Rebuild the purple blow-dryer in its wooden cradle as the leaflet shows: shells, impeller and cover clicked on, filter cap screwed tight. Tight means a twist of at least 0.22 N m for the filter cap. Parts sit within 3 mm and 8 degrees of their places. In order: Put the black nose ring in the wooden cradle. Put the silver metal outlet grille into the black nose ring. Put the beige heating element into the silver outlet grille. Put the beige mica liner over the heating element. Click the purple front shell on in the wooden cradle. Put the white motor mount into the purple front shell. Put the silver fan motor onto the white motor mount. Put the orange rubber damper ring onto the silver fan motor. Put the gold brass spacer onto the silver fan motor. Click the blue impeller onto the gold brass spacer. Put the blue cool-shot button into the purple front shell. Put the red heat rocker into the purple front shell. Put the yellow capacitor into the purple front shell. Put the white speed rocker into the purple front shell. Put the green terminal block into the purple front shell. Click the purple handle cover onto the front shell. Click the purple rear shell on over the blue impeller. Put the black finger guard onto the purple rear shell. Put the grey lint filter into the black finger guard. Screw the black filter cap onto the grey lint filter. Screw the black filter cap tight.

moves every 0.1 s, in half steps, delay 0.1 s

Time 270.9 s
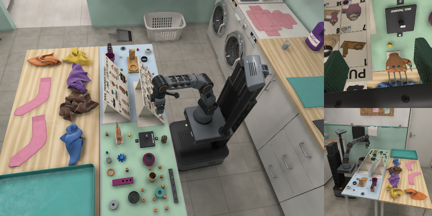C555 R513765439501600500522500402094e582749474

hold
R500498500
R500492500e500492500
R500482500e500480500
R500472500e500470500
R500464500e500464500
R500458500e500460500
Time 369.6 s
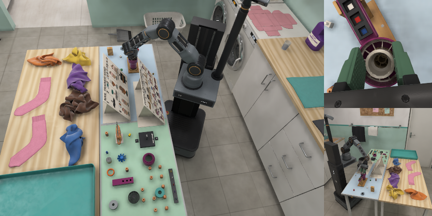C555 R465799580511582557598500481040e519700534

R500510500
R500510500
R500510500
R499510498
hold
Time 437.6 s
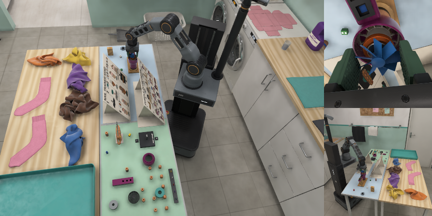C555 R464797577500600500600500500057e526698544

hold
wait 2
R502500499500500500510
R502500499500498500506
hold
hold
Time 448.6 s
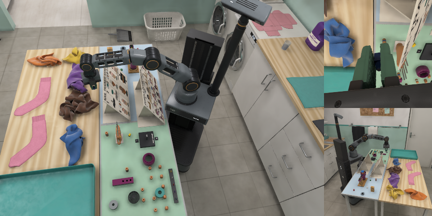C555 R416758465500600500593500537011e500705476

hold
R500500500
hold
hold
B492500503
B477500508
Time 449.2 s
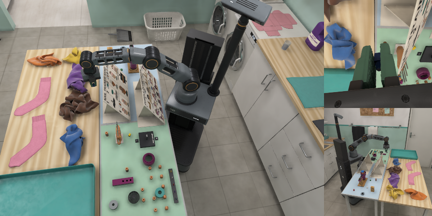C555 R416757467500600500593500536011e501705477

B462499514
B451499519
B445499520
B445499519
B450499518
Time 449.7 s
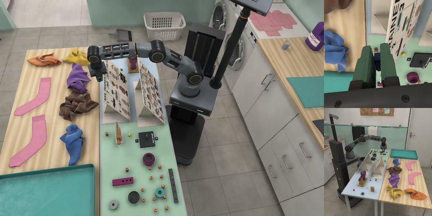C555 R426757482500600500591500541011e511705497

B460499514
B475499508
hold
hold
hold
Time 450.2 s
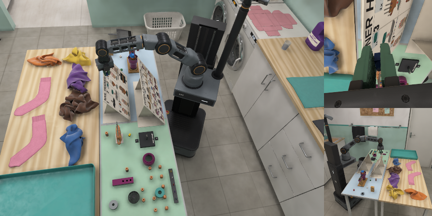C555 R431757490500600500590500545011e515705506

hold
hold
hold
hold
R508508525500502500500 B500500500
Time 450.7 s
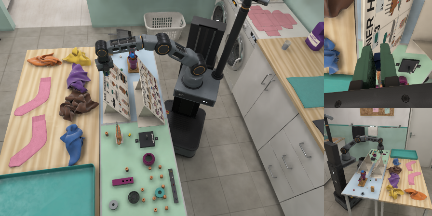C555 R431757490500600500590500544011e515705506

R516516553500504500500
R525526584500506500500
R531532603500508500500
R535538617500510500500
R536538623500510500500
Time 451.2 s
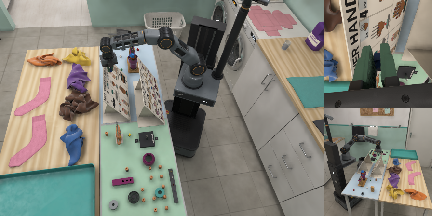C555 R437764509500600500592501539011e521697516

R539540624502510499500
R539540624502512499500
R536538623502510499500
R537540625502510499500
R536540623500510500500
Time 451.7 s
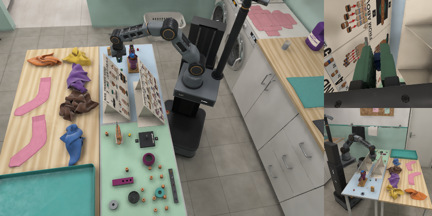C555 R447774542500600500595500530011e525694529

R539540624500510500500
R538540622502510499500
R536540623502510499500
R534538620502510499500
R532536611501510502500
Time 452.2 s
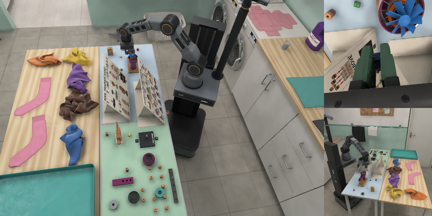C555 R457785575500600499598500521011e525698544

R527540587501508502500
R518542558502506499500
R508544529
R501542511
R501528502
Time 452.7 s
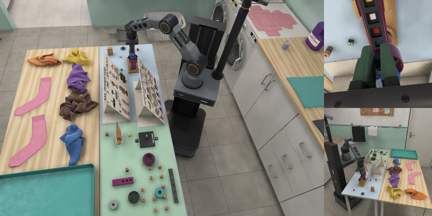C555 R462796592500600500599500516011e523705552

hold
hold
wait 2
R499502498
R498506496
R498510496
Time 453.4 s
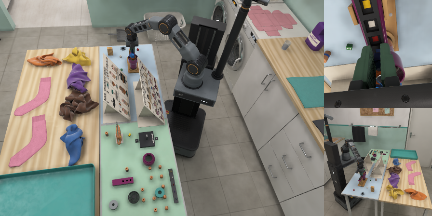C555 R462799592500600500599500516011e523706552

R499512498
R500512500
R500512500
R500508500
R500506500
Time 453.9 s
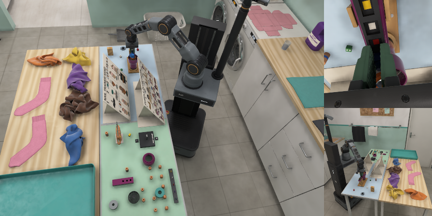C555 R462802592500600500599500516011e522707553

hold
hold
R500500500500500500510
R500500500500500500509
hold
hold
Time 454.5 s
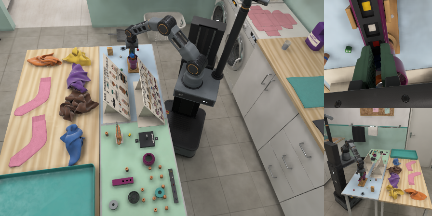C555 R462802592500600500599500516020e522707553

hold
hold
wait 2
R500476500
R501452502
R502446508498506501500
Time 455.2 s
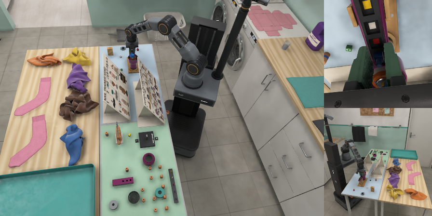C555 R462797592500600500599500516020e523705552

R505456518498516501500
R506478533500528500500
R508498546500538500510
R510514560500550500500
R511516571500560500500
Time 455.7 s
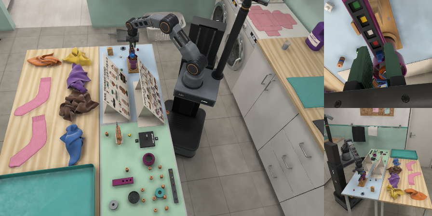C555 R463793602500600500599500487024e525707556

R514516576500564500500
R514516576500566500500
R514524571500562500500
R511534566501558502500
R511558557501550502500
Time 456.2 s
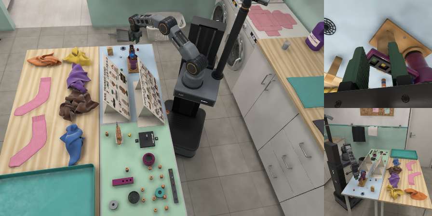C555 R466798620500600499579500439030e524716565

R510582551500542500500
R508596546500538500500
R507594544502536499500
R506572533503528501500
R504548521501518502500
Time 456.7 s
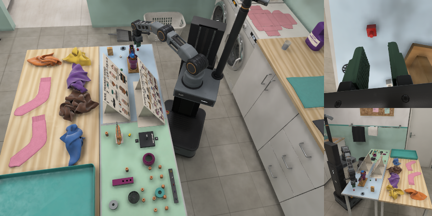C555 R469821633500600500549500413030e523741575

R501522511501508502500
hold
R498500501
R500500500500500500500
hold
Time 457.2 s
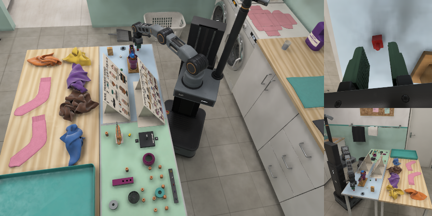C555 R469824635500600500545500411030e523745576

hold
R493508495
R487518493500502500500
R491528496
R497530499
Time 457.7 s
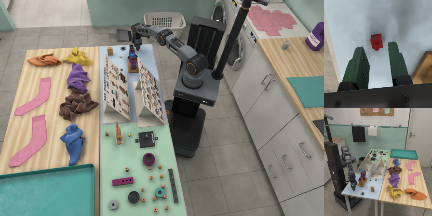C555 R467828634500600500544500410030e522749575

R500528500
R500522500
R500514500
hold
hold
